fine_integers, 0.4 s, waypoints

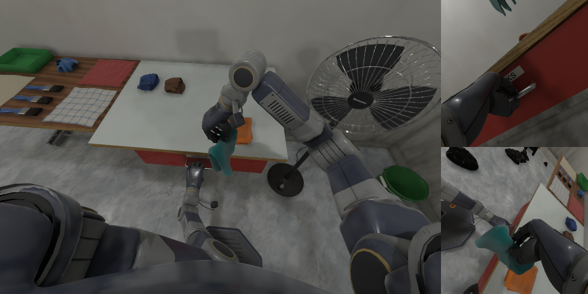R 414 27 1001, 0 -28 -96, 0 96 -28, 4, tips 16 40 123, 21 60 126, 3 58 126, -13 53 121, -28 54 109. L 453 130 689, 75 0 -67, -67 1 -75, 0, tips 16 -42 122, 21 -53 123, 4 -52 123, -13 -54 122, -28 -59 110. Base. Head 5 57. Camera 107 6 1432, 54 5 -84, 9 -100 0
41400,2749,100102,-8,-31088,4423,450,1582,3983,12260,2052,6016,12588,311,5850,12559,-1295,5273,12123,-2762,5398,10941,45274,12985,68897,-17145,17310,-7693,0,1559,-4223,12201,2141,-5317,12340,388,-5231,12311,-1271,-5404,12183,-2789,-5861,10979,0,0,0,862,9938

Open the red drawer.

41207,2743,100181,-13,-31105,4431,0,1754,6050,11362,1989,4402,11991,391,5068,12225,-1293,5254,12110,-2755,5394,10942,43046,12946,69139,-17226,17267,-7710,0,1863,-6703,10897,2034,-4289,11883,409,-4980,12176,-1185,-4903,11986,-2698,-5462,10876,-23,0,4,855,9938
